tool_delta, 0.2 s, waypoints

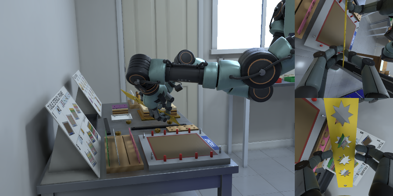R -7 241 1046, -63 70 -34, -45 -69 -57, 50, tips 0 -34 131, 12 33 132, -12 33 132. L 57 246 944, 35 71 61, 67 -64 37, 0, tips 0 7 144, 12 -7 146, -12 -6 146. Base. Camera 450, -1 20 98, 100 3 0

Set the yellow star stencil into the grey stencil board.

R499501501499499500495t500504498i500496498m500496498 L500500500500500500500t500481488i500517491m500515492 B500500500
